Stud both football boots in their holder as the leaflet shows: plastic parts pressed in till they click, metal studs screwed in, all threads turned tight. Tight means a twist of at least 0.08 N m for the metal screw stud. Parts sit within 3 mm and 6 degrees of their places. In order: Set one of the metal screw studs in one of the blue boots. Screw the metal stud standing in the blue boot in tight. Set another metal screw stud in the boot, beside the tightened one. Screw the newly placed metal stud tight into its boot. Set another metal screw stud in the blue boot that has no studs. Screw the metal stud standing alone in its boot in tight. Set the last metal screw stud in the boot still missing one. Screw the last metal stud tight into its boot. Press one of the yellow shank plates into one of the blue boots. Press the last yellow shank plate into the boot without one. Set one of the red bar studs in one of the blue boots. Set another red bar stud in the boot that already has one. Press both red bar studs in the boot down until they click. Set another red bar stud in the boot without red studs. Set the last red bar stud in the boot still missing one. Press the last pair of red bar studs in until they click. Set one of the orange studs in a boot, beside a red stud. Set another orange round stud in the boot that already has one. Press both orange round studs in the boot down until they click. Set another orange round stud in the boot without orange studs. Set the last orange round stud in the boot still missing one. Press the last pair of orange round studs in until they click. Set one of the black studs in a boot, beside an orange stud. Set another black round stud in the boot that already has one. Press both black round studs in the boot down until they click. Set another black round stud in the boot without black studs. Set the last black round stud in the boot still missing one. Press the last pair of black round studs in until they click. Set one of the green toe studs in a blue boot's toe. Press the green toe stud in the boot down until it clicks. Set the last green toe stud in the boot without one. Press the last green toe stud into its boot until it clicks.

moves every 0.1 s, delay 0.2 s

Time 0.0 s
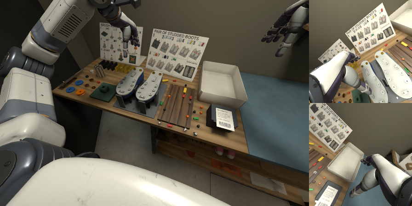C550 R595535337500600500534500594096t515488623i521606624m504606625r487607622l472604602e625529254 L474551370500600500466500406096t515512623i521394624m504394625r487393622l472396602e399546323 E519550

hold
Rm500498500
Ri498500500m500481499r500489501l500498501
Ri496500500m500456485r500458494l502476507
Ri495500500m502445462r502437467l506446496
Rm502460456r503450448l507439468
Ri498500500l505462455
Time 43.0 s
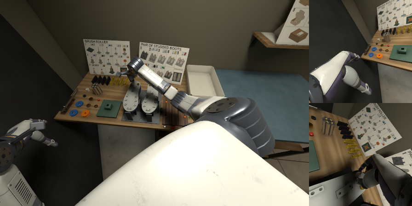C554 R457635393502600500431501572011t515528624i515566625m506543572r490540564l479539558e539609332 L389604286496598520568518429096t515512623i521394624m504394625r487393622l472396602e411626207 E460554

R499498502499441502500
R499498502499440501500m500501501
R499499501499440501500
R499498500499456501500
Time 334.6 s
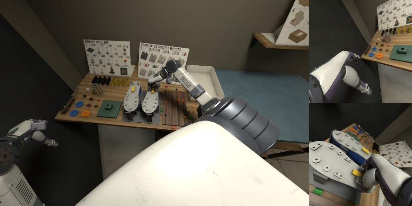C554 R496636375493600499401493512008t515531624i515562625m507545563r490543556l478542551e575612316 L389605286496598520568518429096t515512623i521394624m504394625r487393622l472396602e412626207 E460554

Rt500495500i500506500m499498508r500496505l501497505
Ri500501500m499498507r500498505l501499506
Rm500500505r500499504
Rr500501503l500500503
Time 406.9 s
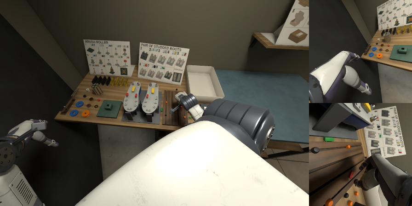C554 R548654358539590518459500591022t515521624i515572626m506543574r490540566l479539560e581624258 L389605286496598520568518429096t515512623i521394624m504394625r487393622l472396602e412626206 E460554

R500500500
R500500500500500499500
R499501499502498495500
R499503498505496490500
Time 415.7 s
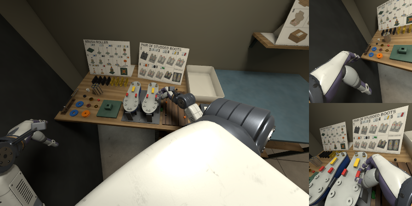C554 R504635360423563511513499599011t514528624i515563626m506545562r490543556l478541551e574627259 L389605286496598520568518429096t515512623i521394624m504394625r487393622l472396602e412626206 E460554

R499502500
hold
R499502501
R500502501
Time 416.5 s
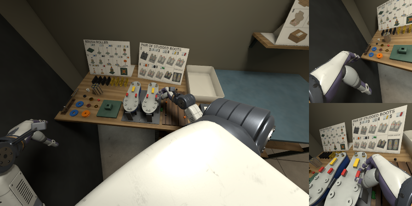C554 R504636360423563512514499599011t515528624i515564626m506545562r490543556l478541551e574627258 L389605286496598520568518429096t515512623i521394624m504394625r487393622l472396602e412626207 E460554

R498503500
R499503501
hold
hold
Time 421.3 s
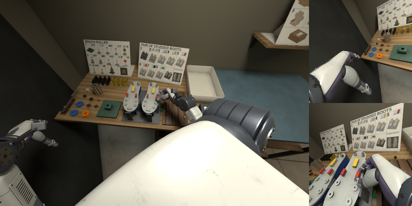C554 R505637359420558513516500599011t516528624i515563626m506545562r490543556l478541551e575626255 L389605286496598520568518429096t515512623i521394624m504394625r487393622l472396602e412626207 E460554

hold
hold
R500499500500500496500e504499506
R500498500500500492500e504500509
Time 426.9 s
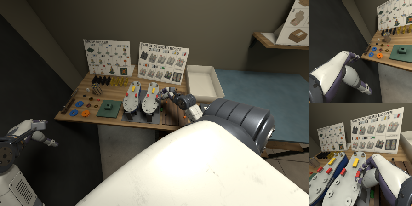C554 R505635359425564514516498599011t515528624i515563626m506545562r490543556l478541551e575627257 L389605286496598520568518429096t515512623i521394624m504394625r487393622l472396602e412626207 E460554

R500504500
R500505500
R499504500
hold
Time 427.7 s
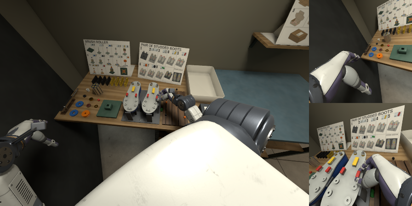C554 R505637359425564514516498599011t515528624i515563626m506545562r490543556l478541551e575627256 L389605286496598520568518429096t515512623i521394624m504394625r487393622l472396602e412626207 E460554

Rt500498500i500502500
Rt500496500i500504500
Rt501491500i500511499m500500502r500499502l500499502
Rt501491500i500511499m500499507r501496503l501497503
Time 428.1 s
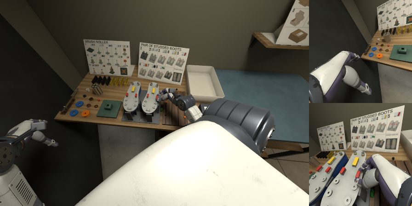C554 R505637359425564514516498599015t514525625i515566626m506545562r490543556l478541551e575627256 L389605286496598520568518429096t515512623i521394624m504394625r487393622l472396602e412626207 E460554

Rt500496500i500506500m500498508r500499505l501498505
Ri500501500m500499508r500499503
Rm500500505r500501505
Rl500500502
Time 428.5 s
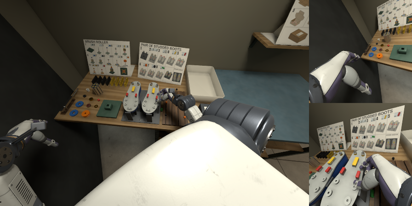C554 R505637359425564514516498599026t515518625i515576626m506543569r490541560l479539555e575627256 L389605286496598520568518429096t515512623i521394624m504394625r487393622l472396602e412626207 E460554

R500498500500499499500m500500502r500501503
R500493500r500500502l500500502
R499489501500497498500
R499491501499493496500l501500502
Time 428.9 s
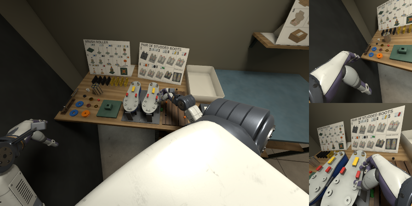C554 R505636359425565513516498599025t515519625i515575625m506543574r490541564l478539558e575626257 L389605286496598520568518429096t515512623i521394624m504394625r487393622l472396602e412626207 E460554

R498494502499490495500r500499501
R498495502499488494500
R497495502500487493500
R497495502500486492500
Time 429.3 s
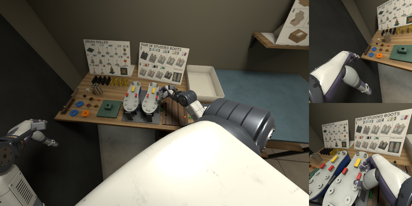C554 R504633359428569504504499600025t515519625i515575625m506543574r490540566l479539560e582624265 L389605286496598520568518429096t515512623i521394624m504394625r487393622l472396602e412626207 E460554

R496496502500486492500
R496495502501486492500
R496496502501485492500
R495496502502484491500
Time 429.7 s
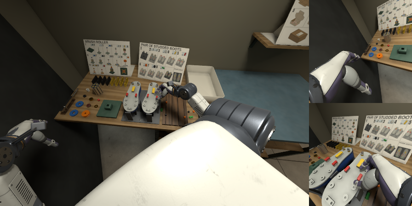C554 R503632359435576493487499599025t515519625i515575625m506543574r490540566l479539560e588620275 L389605286496598520568518429096t515512623i521394624m504394625r487393622l472396602e412626207 E460554

R494496502503482491500
R494495502503481490500
R494495502504481490500
R494496502505480490500
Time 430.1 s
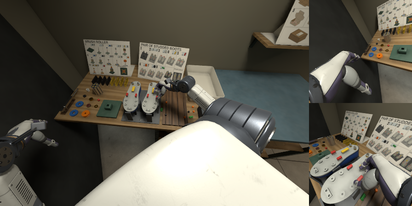C554 R502631360448583482465499594025t515519625i515575625m506543574r490540566l479539560e593613288 L389605286496598520568518429096t515512623i521394624m504394625r487393622l472396602e412626207 E460554

R494496501506479490500
R493496501507478490500
R493496501508477491500
R492496501509476491500
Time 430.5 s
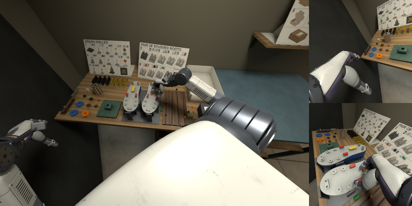C554 R500629360466591476441499581025t515519625i515575625m506543574r490540566l479539560e596605302 L389605286496598520568518429096t515512623i521394624m504394625r487393622l472396602e412626207 E460554

R493496500510475491500
R493497499511474491500
R493498499513473493500
R493499499514472494500
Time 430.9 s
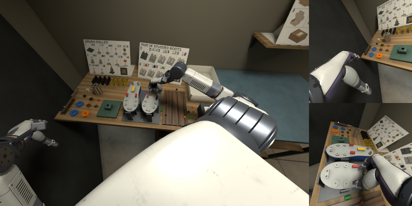C554 R498628360486597480418500557025t515519625i515575625m506543574r490540566l479539560e595597314 L389605286496598520568518429096t515512623i521394624m504394625r487393622l472396602e412626207 E460554

R494500499513475495500
R496502499511479496500
R497502499508486498500
hold
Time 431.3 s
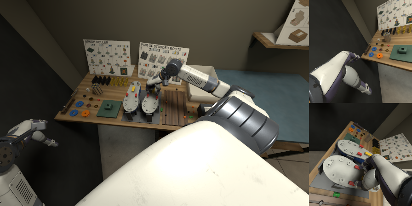C554 R496628361499600495403500525025t515519625i515575625m506543574r490540566l479539560e592592321 L389605286496598520568518429096t515512623i521394624m504394625r487393622l472396602e412626207 E460554

R500500500501498500500
hold
hold
R500504500499500501500
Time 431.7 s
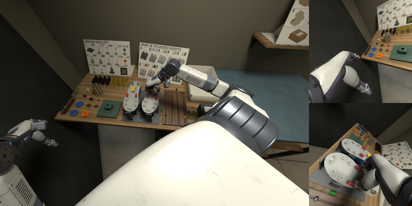C554 R496628361501600500401501516025t515519625i515575625m506543574r490540566l479539560e591592322 L389605286496598520568518429096t515512623i521394624m504394625r487393622l472396602e412626207 E460554

R499507499
R498507499
R498504500
R498503501500499500500
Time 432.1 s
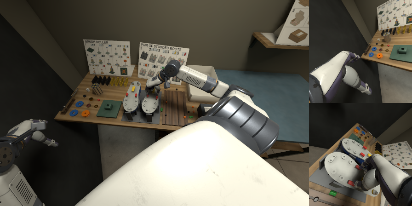C554 R495630360500600499401500515025t515519625i515575625m506543574r490540566l479539560e591593321 L389605286496598520568518429096t515512623i521394624m504394625r487393622l472396602e412626207 E460554

R497503501
R497503500500498500500
R497503500
R498503500
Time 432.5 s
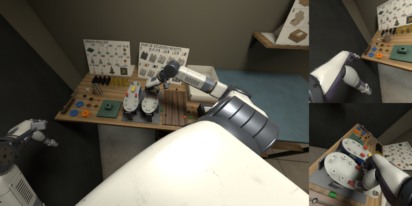C554 R494631361499600499401500515025t515519625i515574625m506543574r490540566l479539560e590594322 L389605286496598520568518429096t515512623i521394624m504394625r487393622l472396602e412626207 E460554

R499504500
hold
hold
hold
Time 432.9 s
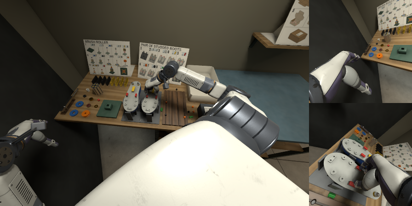C554 R494631361499600500401499513025t515519625i515573625m506543574r490540566l479539560e589594322 L389605286496598520568518429096t515512623i521394624m504394625r487393622l472396602e412626207 E460554

R500508500i500502501
R500512500500500498500i500503501
R501515500
R501517500
R502517500i500505501
Ri500506501
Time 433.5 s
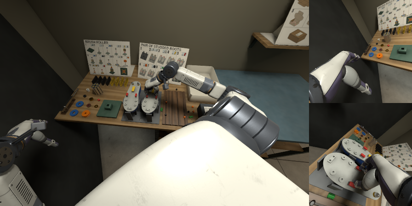C554 R493632362498600501401498514024t515519625i515572625m506543574r490540566l479539560e589595322 L389605286496598520568518429096t515512623i521394624m504394625r487393622l472396602e412626207 E460554

R502517500t500501500i500507502
Ri500507502
Ri500508502
R502518500
R502519500498500495500i500509502
R502521500i500510502
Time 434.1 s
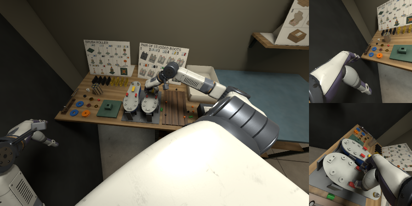C554 R493632362497600501401497514024t515519625i515572625m506543574r490540566l479539560e589595323 L389605286496598520568518429096t515512623i521394624m504394625r487393622l472396602e411626208 E460554

R502522500
R502522500498500495500i500511502
R502522500498500493500i500512502
Ri500513502
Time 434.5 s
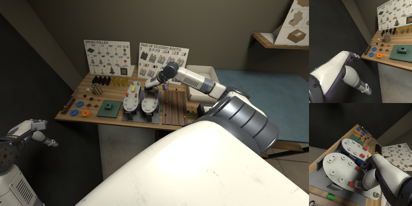C554 R493632362497600501401497514023t515519625i515571625m506543574r490540566l479539560e589595323 L389605287496598521568518429096t515512623i521394624m504394625r487393622l472396602e411626208 E460554

R502523500497500493500
R502520500497500494500i500514501
R503516500498500497500i500515501
R503512500499500498500i500516501
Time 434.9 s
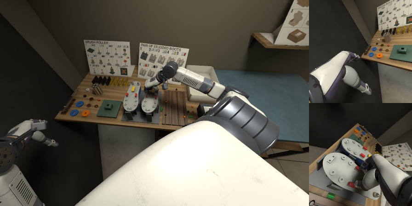C554 R493632362499600501401499514023t515519625i515571625m506543574r490540566l479539560e588595324 L389605287496598521568518429096t515512623i521394624m504394625r487393622l472396602e411626208 E460554

R502507500499500498500
R500501500
R499496500
R498494500
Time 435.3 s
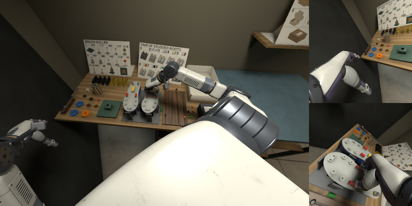C554 R494631361499600500401499514026t515519625i516577626m506543574r490540566l479539560e589594322 L389605286496598520568518429096t515512623i521394624m504394625r487393622l472396602e411626207 E460554

R499494500i499496500
Ri500490500
Ri500489500
Ri500493499
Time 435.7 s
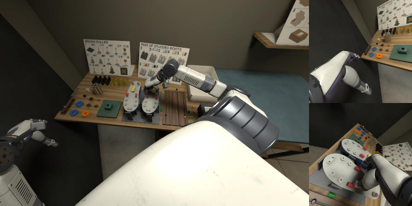C554 R494630361500600500401500514029t515519625i515584626m506543574r490540566l479539560e590593323 L389605286496598520568518429096t515512623i521394624m504394625r487393622l472396602e412626207 E460554

R501501501
R503503501500500501500
R506505501
R505509500
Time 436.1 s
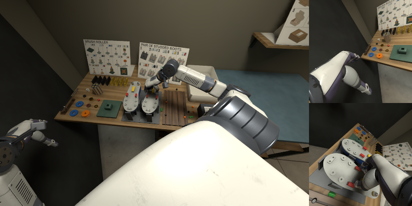C554 R494630361500600500401500514024t515519625i515574625m506543574r490540566l479539560e590593322 L389605286496598520568518429096t515512623i521394624m504394625r487393622l472396602e412626207 E460554

R503512500
R500513499
R501514499499500500500
R501514500
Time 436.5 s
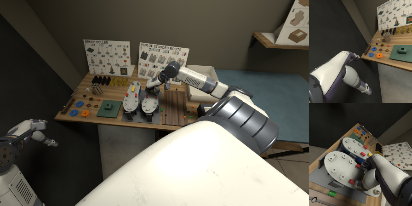C554 R495632362498600501401498514025t515519625i515574625m506543574r490540566l479539560e591593321 L389605286496598520568518429096t515512623i521394624m504394625r487393622l472396602e412626207 E460554

R501514500i501501501
Rt501501500
Rt501502500
Ri501501502
R501516499i501502502
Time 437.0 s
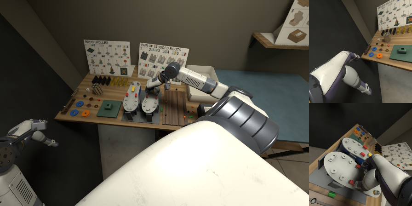C554 R495632362497600501401497514026t515518624i515573625m506543574r490540566l479539560e591594322 L389605286496598520568518429096t515512623i521394624m504394625r487393622l472396602e412626207 E460554

R501519499499500497500t501503500
R502523499498500496500
R502525499498499495500i500504501
R502526499t500504500
R502526499497500494500t501504500
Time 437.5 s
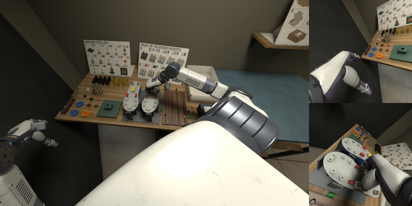C554 R495632363497600502401497515025t515517625i515573625m506543574r490540566l479539560e591594322 L389605287496598521568518429096t515512623i521394624m504394625r487393622l472396602e411626208 E460554

R502526499497500493500t501505499i501505501
hold
R502523499i501505501
R503517499498500499500t501505500
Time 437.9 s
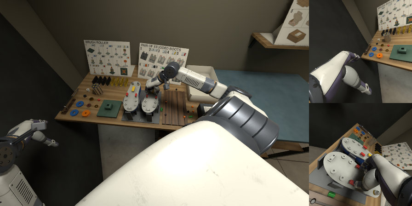C554 R494632363499600501401499515025t515518624i515573625m506543574r490540566l479539560e590594323 L389605287496598521568518429096t515512623i521394624m504394625r487393622l472396602e411626208 E460554

R503510499498500500500
R502504499i501505501e502502497
R501498499i501504501
R499492499i500503501
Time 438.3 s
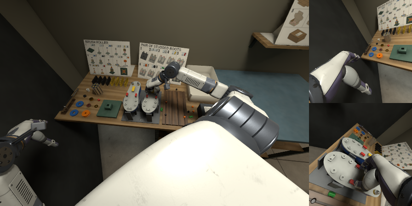C554 R495632362498600501401498515024t515520624i515575625m506543574r490540566l479539560e591593322 L389605286496598520568518429096t515512623i521394624m504394625r487393622l472396602e411626207 E460554

R499490499t500500501i500501501
R500493499t499497500i499497499
Ri499496499
Rt500497500
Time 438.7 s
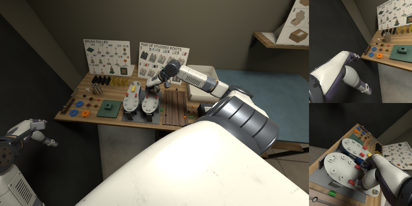C554 R496629361499600500401500515023t516523624i516579627m506543574r490540566l479539560e591593322 L389605286496598520568518429096t515512623i521394624m504394625r487393622l472396602e412626207 E460554

hold
Rt500499500i500499500
R500500500
R499502500
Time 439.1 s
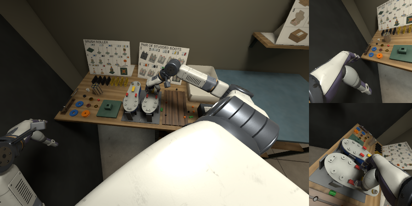C554 R496629361500600500401500515025t515519624i515575626m506543574r490540566l479539560e591592322 L389605286496598520568518429096t515512623i521394624m504394625r487393622l472396602e412626207 E460554

R497505500
R496510500501499501500
R498513500501499503500
R500515500501500504500
R502516499500500504500
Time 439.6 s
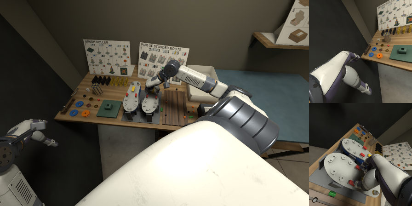C554 R494631361499600500401499514025t515519624i515575626m506543574r490540566l479539560e591594321 L389605286496598520568518429096t515512623i521394624m504394625r487393622l472396602e412626207 E460554

R502518499500500503500
R501518500
Rt501501501i501500500
hold
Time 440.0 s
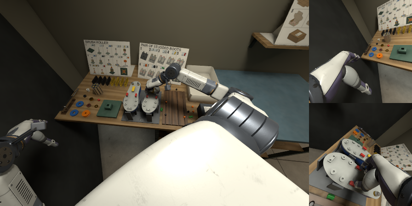C554 R494632362494600502401493514025t514519624i514575625m506543574r490540566l479539560e591595321 L389605286496598521568518429096t515512623i521394624m504394625r487393622l472396602e411626208 E460554

hold
R500522500498500498500
R500525500497500497500
R500521500496500496500t501502501
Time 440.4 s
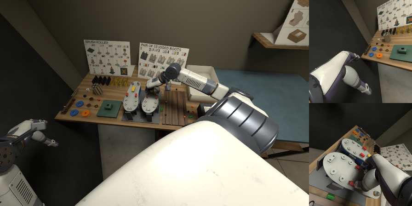C554 R494632362494600502401494514026t515518624i515574625m506543574r490540566l479539560e591595321 L389605286496598520568518429096t515512623i521394624m504394625r487393622l472396602e412626208 E460554

R501516500497500496500
R502511500497500496500t501503501
R502507499i501501502
R502506499t501503500
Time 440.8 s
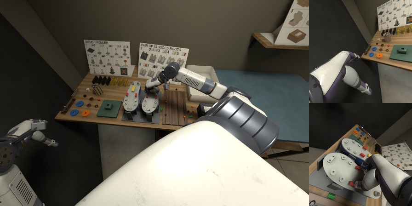C554 R494632362497600500401497515026t515518625i515574624m506543574r490540566l479539560e590595322 L389605286496598520568518429096t515512623i521394624m504394625r487393622l472396602e412626208 E460554

hold
hold
Rt501501499
Rt501500499
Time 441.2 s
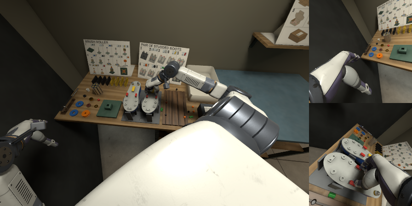C554 R494632361498600499401498515024t515521625i515576626m506543574r490540566l479539560e590594322 L389605286496598520568518429096t515512623i521394624m504394625r487393622l472396602e411626207 E460554

R503503499500502498500t500507499i500492499
R507495500501507498500t500505500
R515493501504517497500t499504500
R524495503507529496500e520493483
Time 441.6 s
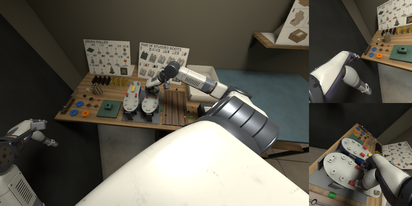C554 R496631361499600500402499518017t516525624i515571626m506543574r490540566l479539560e592593321 L389605286496598520568518429096t515512623i521394624m504394625r487393622l472396602e412626207 E460554

R531503503508536495500t501512497i502487497m500500498r500500498l500500498e519503474
R534509504508539495500t500504499i500495499m499500500r499500500l500500499e512515470
R535513505508539494500t501514496i501486496m500500498r500500498l500501498
R535517506507540493500t499494502i498506502m500500501r500500501l500500501
